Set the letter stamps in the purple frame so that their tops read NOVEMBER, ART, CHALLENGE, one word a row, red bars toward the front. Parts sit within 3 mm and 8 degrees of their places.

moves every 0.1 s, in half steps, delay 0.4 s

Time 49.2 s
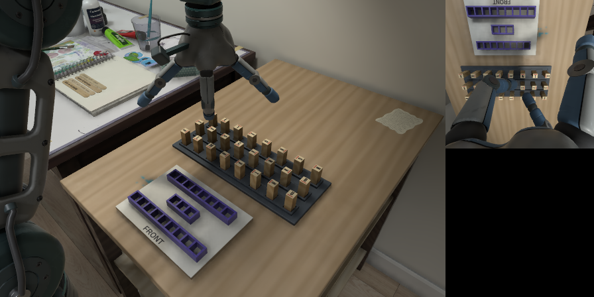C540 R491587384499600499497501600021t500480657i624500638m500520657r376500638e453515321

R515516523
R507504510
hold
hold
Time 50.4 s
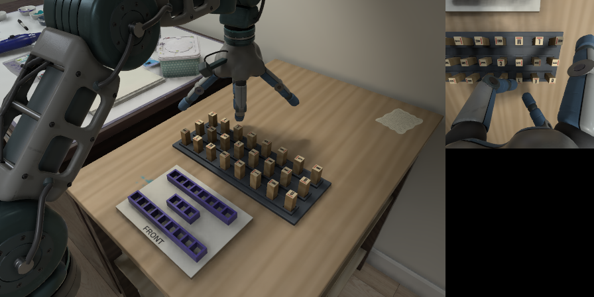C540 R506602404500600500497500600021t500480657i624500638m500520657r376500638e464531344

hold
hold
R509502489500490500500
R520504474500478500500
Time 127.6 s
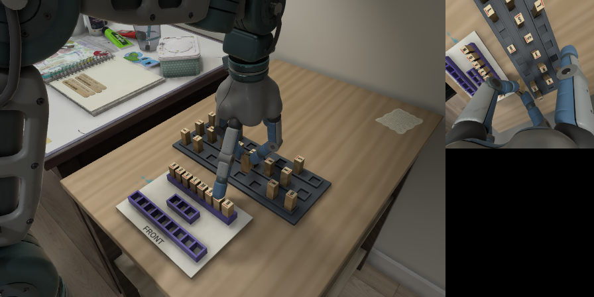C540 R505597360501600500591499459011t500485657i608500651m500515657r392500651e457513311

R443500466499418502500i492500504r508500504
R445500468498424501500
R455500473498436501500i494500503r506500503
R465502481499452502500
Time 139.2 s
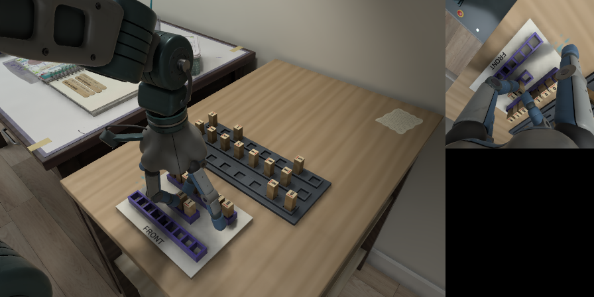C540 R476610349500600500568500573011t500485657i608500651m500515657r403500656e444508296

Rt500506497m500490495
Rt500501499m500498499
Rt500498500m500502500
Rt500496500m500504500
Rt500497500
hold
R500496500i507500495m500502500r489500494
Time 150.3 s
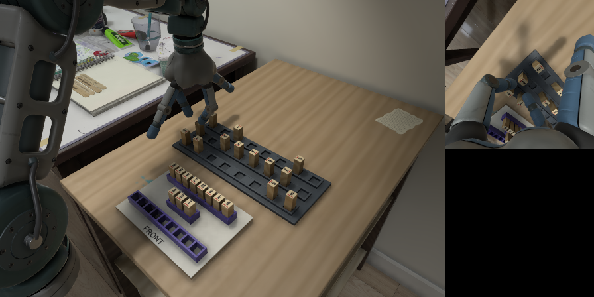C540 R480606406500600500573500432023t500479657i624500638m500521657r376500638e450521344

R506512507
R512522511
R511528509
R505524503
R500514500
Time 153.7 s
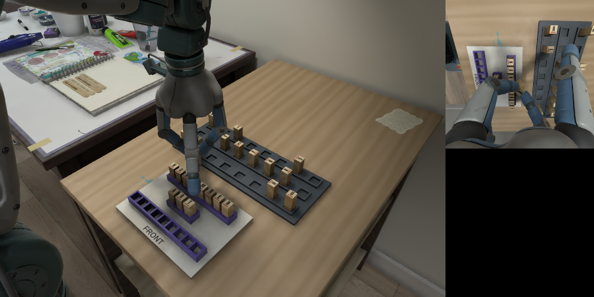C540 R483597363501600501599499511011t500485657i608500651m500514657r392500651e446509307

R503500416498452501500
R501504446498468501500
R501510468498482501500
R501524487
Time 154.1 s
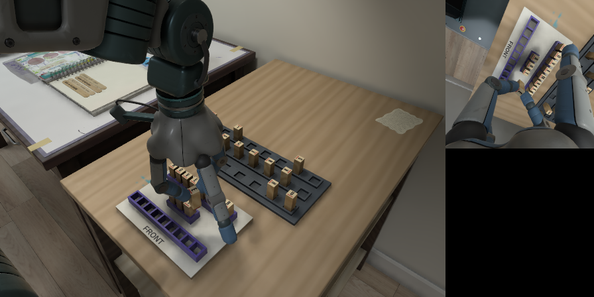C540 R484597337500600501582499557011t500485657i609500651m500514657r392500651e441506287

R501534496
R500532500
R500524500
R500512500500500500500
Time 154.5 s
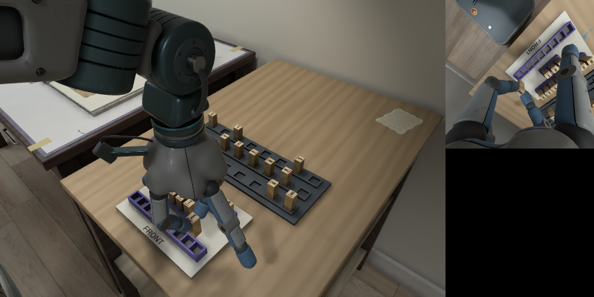C540 R484598326500600501568499573011t500485657i609500651m500514657r392500651e437506278

R500504500
hold
hold
R500502500
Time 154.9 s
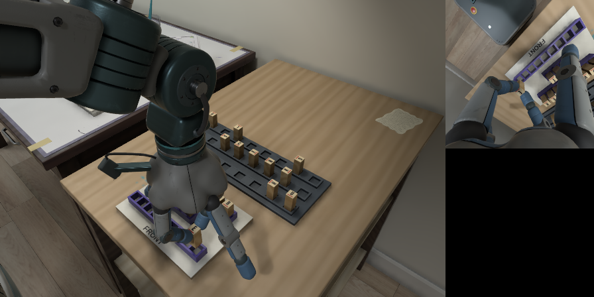C540 R484605326500600500568500573011t500485657i609500651m500514657r392500651e439506280

R500506500
R501510502
R501512502
R500512500
R499512498
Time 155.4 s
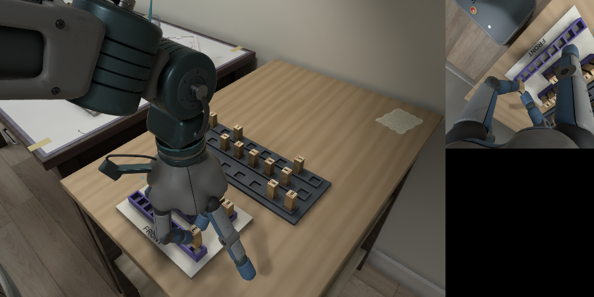C540 R484605326500600500568500573011t500485657i609500651m500514657r392500651e439506280

R500510500
R501510502
R500512500
R500512500
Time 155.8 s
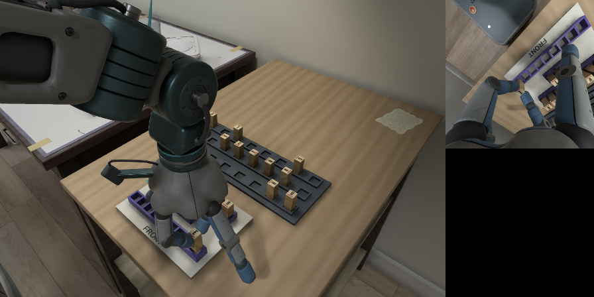C540 R484608326500600500568500573011t500485657i609500651m500514657r392500651e440506281

R500512500
R500510500
hold
hold
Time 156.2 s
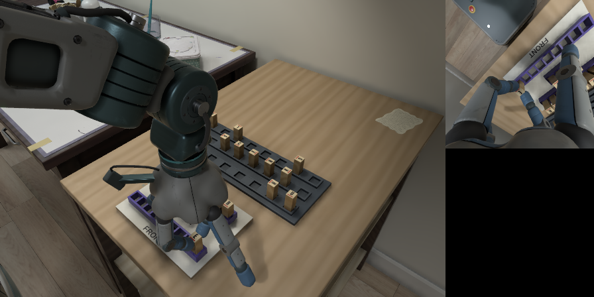C540 R484610326500600500568500573011t500485657i609500651m500514657r392500651e441507282

Rt500508496m500487493
Rt500503498m500494497
Rt500499500m500501500
Rt500497500m500503500
Rt500497500m500503500
hold
Ri503500498m500502500r497500498
R500492500i507500495m500502500r493500495
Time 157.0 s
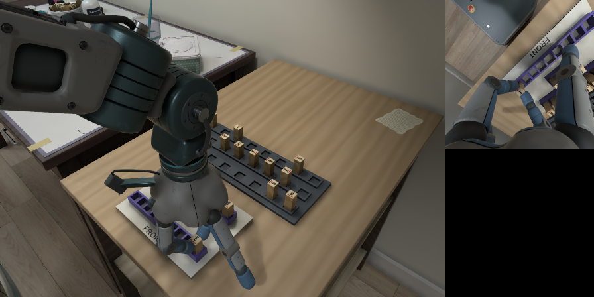C540 R484612326500600500568500573013t500484657i609500651m500515657r392500651e442507283

R500480500
R509470508500508500500t500499501i506500495r494500495
R522464521500520500500i506500495r494500495
R548474545500544500500i507500494r493500494
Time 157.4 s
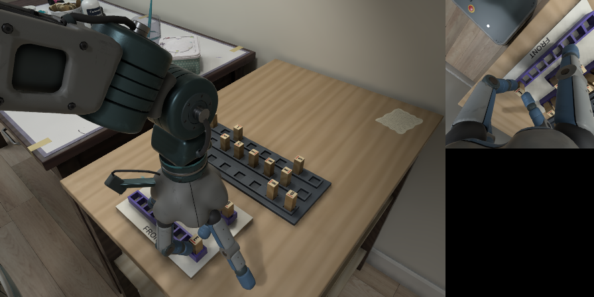C540 R484612326500600500568500573019t500481657i610500650m500518657r390500650e442507283

R572488569500566500500i507500494r493500494
R588500583500578500500i505500495r495500495
R591502584500582500500e574530585
R590500583500584500500m500501500r498500498
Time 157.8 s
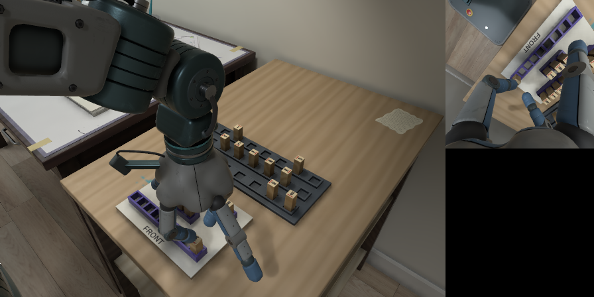C540 R487605329500600500576500565021t500480658i617500644m500520657r383500644e441507283

R592500582499584498500i501500499
R591500586501582498500
R591502586501582498500
R581502575501574498500
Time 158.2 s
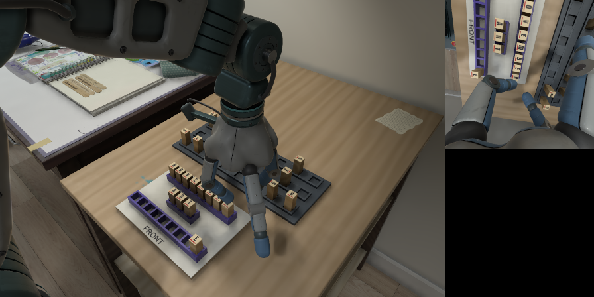C540 R505604346499600500599501514021t500480658i623500638m500520657r377500639e454510300

R567502562501560498500
R547504543501542496500
R529510527501526496500
R513508515501512498500
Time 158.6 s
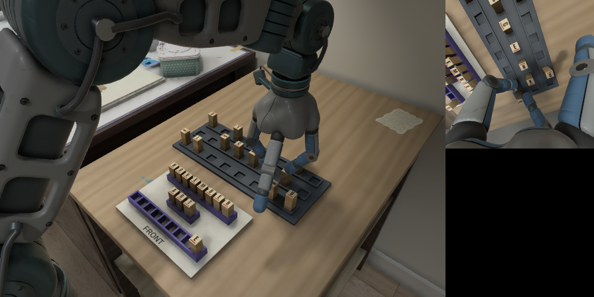C540 R524604363499600500589501455022t500480658i624500638m500520657r376500638e468520318

R505502505
hold
hold
R506512507
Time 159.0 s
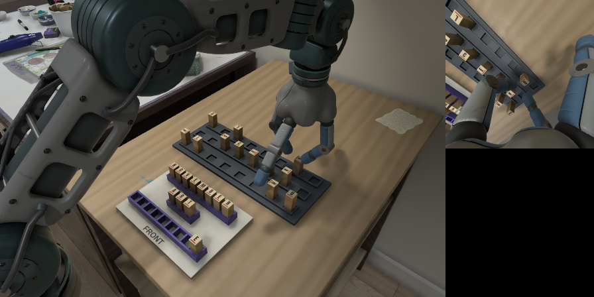C540 R533606371500600500573500432022t500480658i624500638m500520657r376500638e476530329

R512524511
R511528509
R505524505
R502514499
R500506500
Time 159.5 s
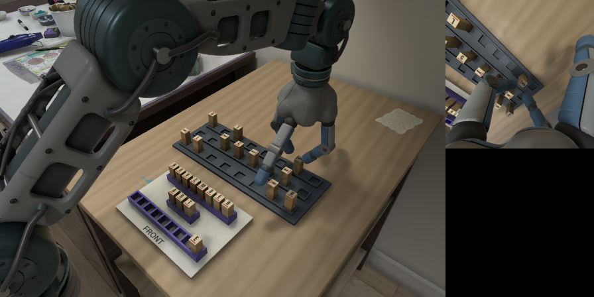C540 R534607372500600500573500432022t500480658i624500638m500520657r376500638e477531330

hold
hold
Rt500505500m500496500
hold
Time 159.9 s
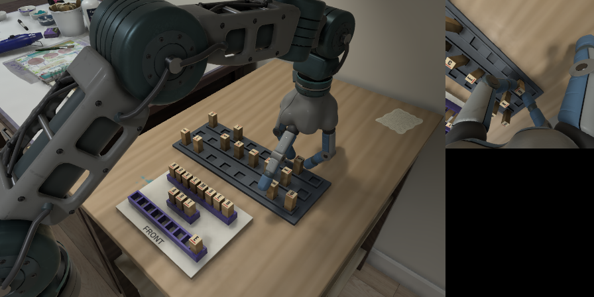C540 R535612373500600500573500432022t500480658i624500638m500520657r376500638e478534331

Rt500505500m500496500
Rt500506500m500496500
Rt500502499m500498499
Rt500505497i499500502m500492496r503500503
Rt500508495i496500504m500485492r506500505
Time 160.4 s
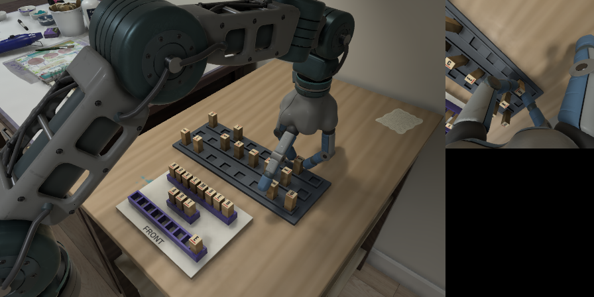C540 R535612373500600500573500432016t500483658i624500638m500518657r376500638e478533331

Rt500509495i493500506m500485492r507500506
R500494500t500509495i493500506m500485492r507500505
R500486500i493500505r507500505
R500466500i493500505r507500505
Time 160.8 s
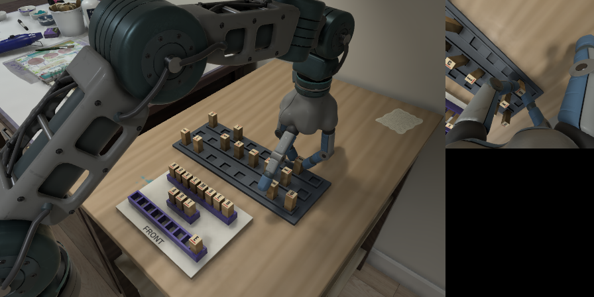C540 R535612373500600500573500432013t500486658i624500638m500517658r376500638e478533331

R500440500i493500505r507500505
R492432494500494500500i493500505r507500505
R477446484500482500500i493500505r507500504
R452468464498462501500i493500504r507500504e466454454
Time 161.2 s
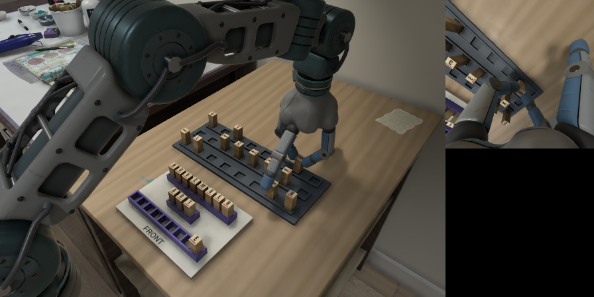C540 R535611373500600500573500432011t500486657i617500644m500516657r384500645e478533331

R425486440498438501500i493500504r508500504
R407496422500424500500
R398498419501418502500i494500503r505500503
R396500419499416502500
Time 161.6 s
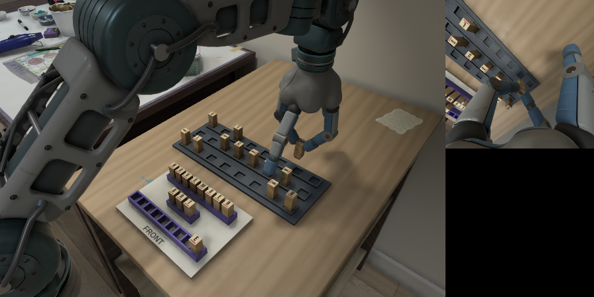C540 R533599372500600500577500436011t500486657i608500650m500516657r392500650e475528329

R398500419499416502500
R398500419499418502500
R398500419499418502500
R406500427499424502500
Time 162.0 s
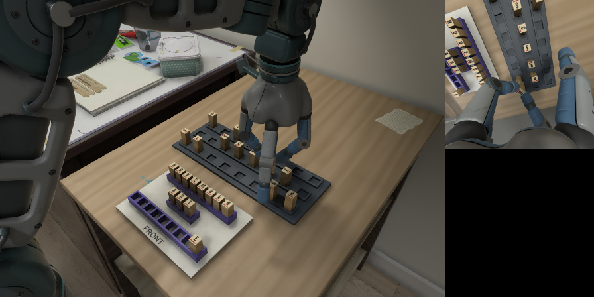C540 R515597358501600500598499482011t500486657i602500654m500516657r400500654e461515311

R422498437499436502500
R444502456499452502500i498500501m500485492r501500501
R463508473499470502500
R482518487499486502500
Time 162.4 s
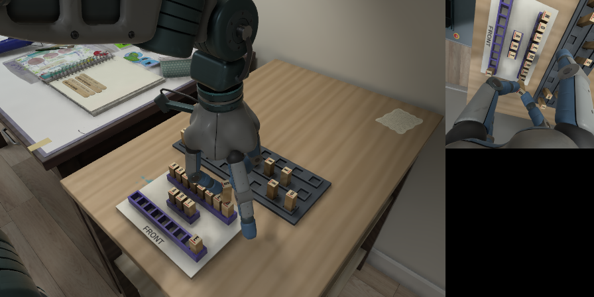C540 R494597340501600501591499542011t500486657i599500655m500516657r401500655e445507292

R493530496499496502500
R500534500
R500528500r499500499
R500518500
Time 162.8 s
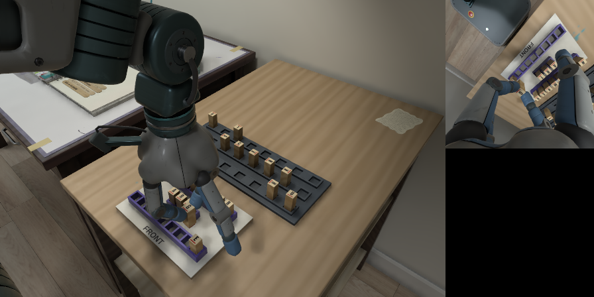C540 R481598330501600501570499572011t500486657i598500656m500516657r402500656e436506279

R500508500500500500500
Rr501500500
hold
hold
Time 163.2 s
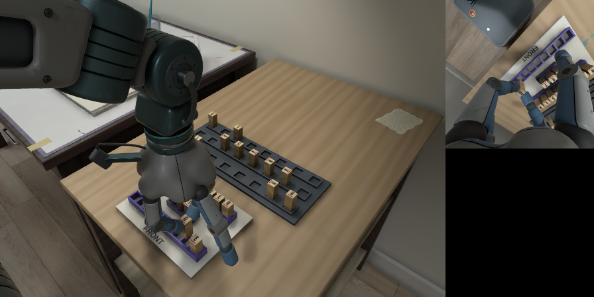C540 R480604330500600500568500573011t500486657i597500656m500516657r402500656e438506281

R500502500
R500506500
R500510500
R501512502
R501512502
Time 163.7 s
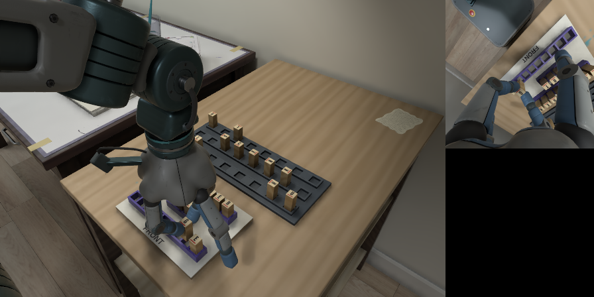C540 R480605330500600500568500573011t500486657i597500656m500516657r403500656e438506282

R500510500
R500510500
R500512500
R500512500
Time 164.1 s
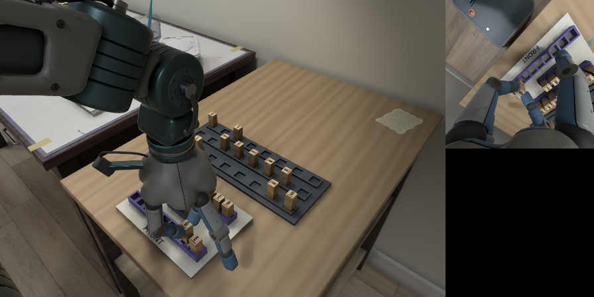C540 R480607330500600500568500573011t500486657i597500656m500516657r403500656e439506282

R500512500
R500512500
R500508500
R500504500
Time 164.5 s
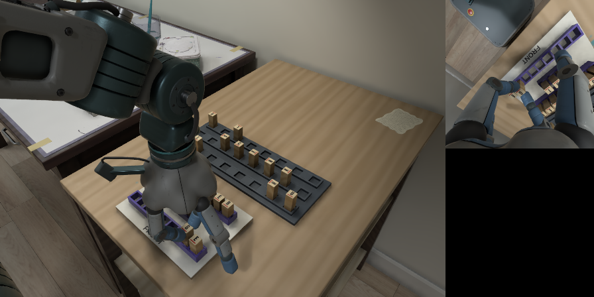C540 R480610330500600500568500573011t500486657i597500656m500516657r403500656e440506284

hold
hold
Rt500507497m500488494
Rt500503499m500495498
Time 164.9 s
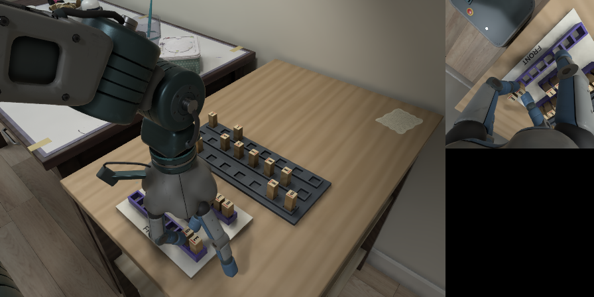C540 R480612330500600500568500573011t500486657i597500656m500516657r403500656e441506285

Rt500499500m500501500
Rt500497500m500503500
Rm500503500
R500500500
R500498500t500498500i503500498m500501500r497500498
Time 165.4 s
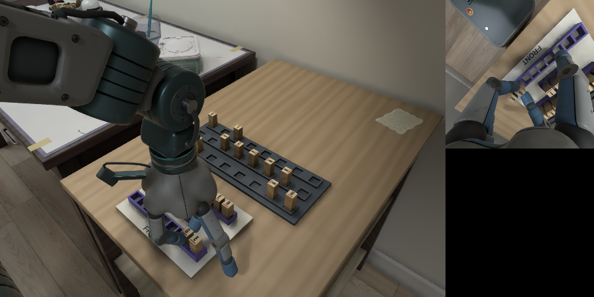C540 R480612330500600500568500573011t500486657i597500656m500516657r403500656e441506285

R500488500t500497500i515500492r486500493
R501478502i517500490r485500491
R509468510500510500500i515500491r482500489
R521464521500524500500i511500492m500501500r486500490e507502504
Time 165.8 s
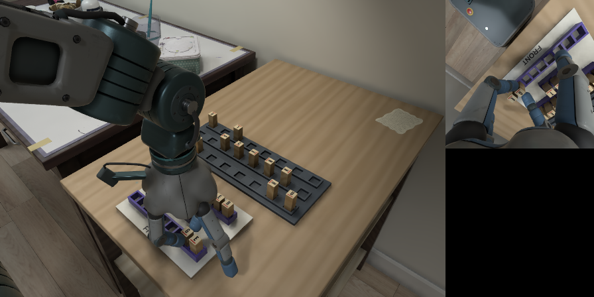C540 R480612330500600500568500573017t500483657i597500656m500519657r403500656e441507285

R540476545500548500500i511500491r489500491
R557492563500570500500r493500494
R569500576500580500500
R571500575500582500500i503500497
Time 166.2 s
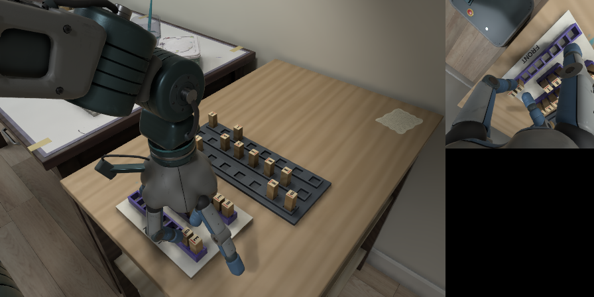C540 R481608330500600500570500571020t500480657i612500648m500519657r388500648e439506284

R569500574499584498500
R569502574499584498500i501500499
R569500576501582498500
R568500572501580498500
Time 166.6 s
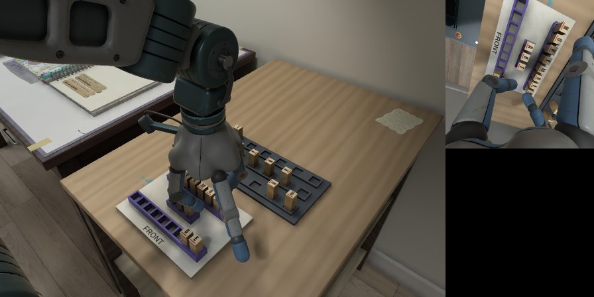C540 R492604342499600500594501533021t500480657i623500640m500520657r377500639e447508295

R560500564501570498500
R548502553501558498500
R533506534501540498500
R519510522501522498500
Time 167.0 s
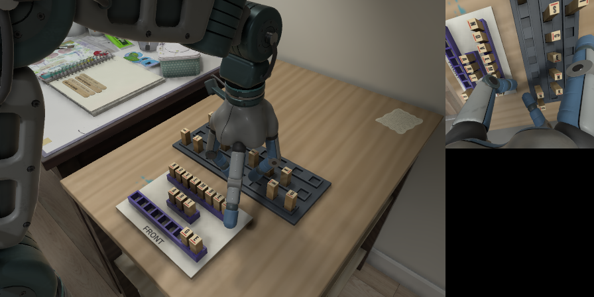C540 R506604358499600499596501473021t500480657i624500638m500520657r376500639e458513312

R509508510501510498500
hold
hold
R498498501500498500500
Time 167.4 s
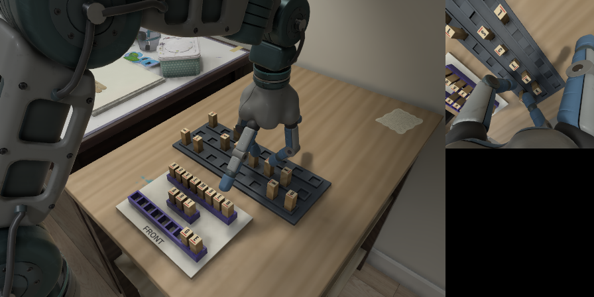C540 R517605369499600500576500435021t500480657i624500638m500520657r376500639e465520323

hold
R500500500
hold
R505512505
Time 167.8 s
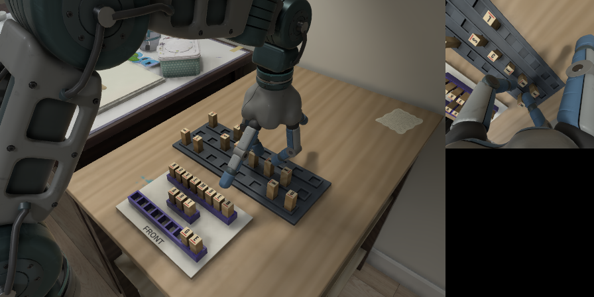C540 R518606370500600500573500431021t500480657i624500638m500520657r376500639e466520324

R512522511
R512528511e517518508
R505524505
R500514500
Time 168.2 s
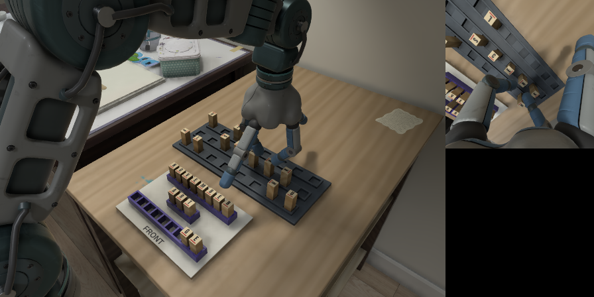C540 R518606371500600500573500432021t500480657i624500638m500520657r376500638e466520325

hold
hold
hold
Rt500504500m500496500
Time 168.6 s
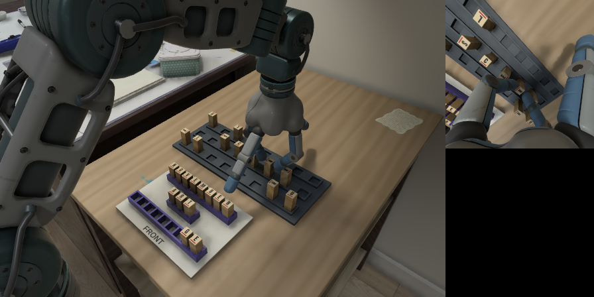C540 R520611372500600500573500432021t500480657i624500638m500520657r376500638e469523326

hold
Rt500504500
Rt500504500m500496500
Rt500501500m500501500
Rt500503498i498500502m500495497
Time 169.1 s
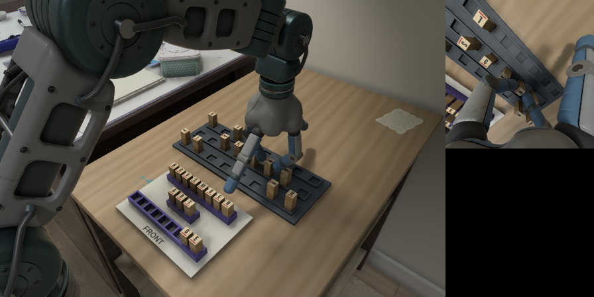C540 R520612372500600500573500432020t500481657i624500638m500520657r376500638e469523326

Rt500506496i494500505m500489494r504500503
Rt500509495i493500506m500484492r507500506
Rt500508496i493500506m500486493
R500492500i493500505r507500505
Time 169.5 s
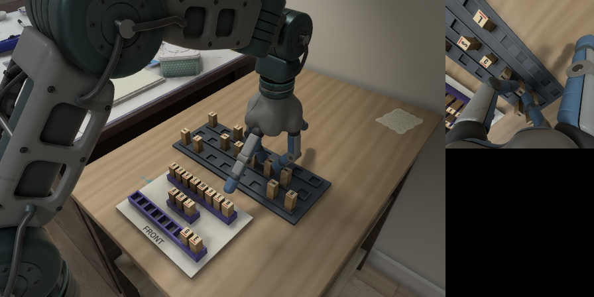C540 R520611372500600500573500432014t500484658i624500638m500518658r376500638e469523326

R500482500i493500505r507500505
R500456500i493500505r507500505
R499432498i493500505r507500505
R491434490500490500500i493500505r507500505
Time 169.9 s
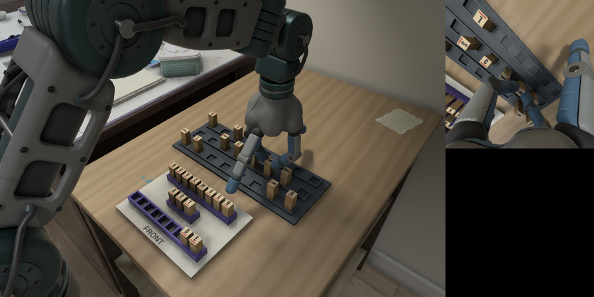C540 R520611372500600500573500432011t500486656i617500644m500515656r382500644e469523326

R478454479500476500500i493500504r507500504
R455476459498452501500i496500502r506500504
R433490438498430501500
R422498429501420502500i497500501r504500502
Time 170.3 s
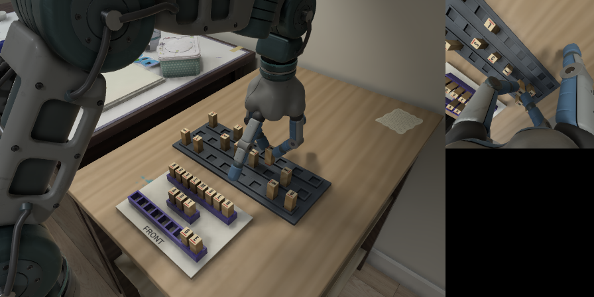C540 R519601372500600500574500432011t500486656i609500650m500515656r391500650e467521325

R419500427501418502500i496500502r501500500
R420500429499416502500
R419500427498416501500i496500502r501500500
R419500427498418501500r503500501
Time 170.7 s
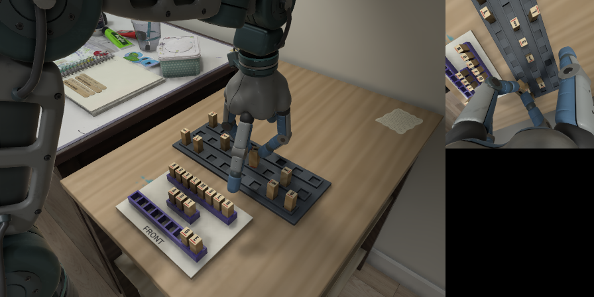C540 R509597362501600500594499466011t500486656i603500653m500515656r397500654e459514316

R422500429499420502500
R431500439499428502500r503500501
R445500451499442502500e470498438
R462504467499460502500
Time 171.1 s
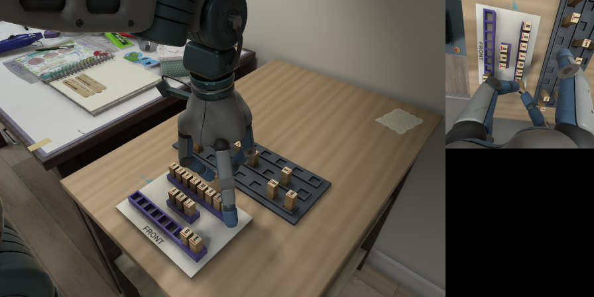C540 R492597347501600500597499526011t500486656i599500655m500515656r399500654e447508298

R478510479499478502500
R490524493499490502500
R497534497
R500532500
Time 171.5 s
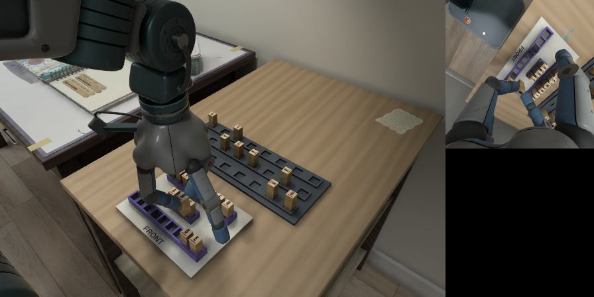C540 R478597335501600500573499568011t500486656i598500656m500515656r402500655e437506282

R500524500
R500514500
hold
hold
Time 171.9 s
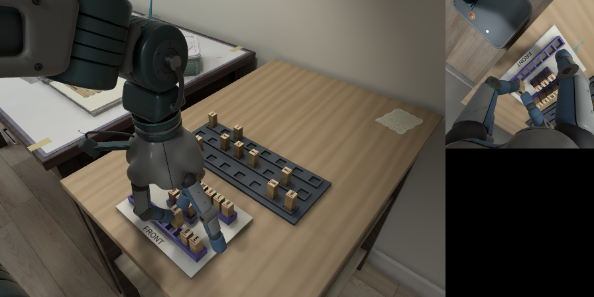C540 R476602333500600500568500573011t500486656i598500656m500515656r403500655e437506281

hold
R500502500
R501506502
R501510502
R500512500
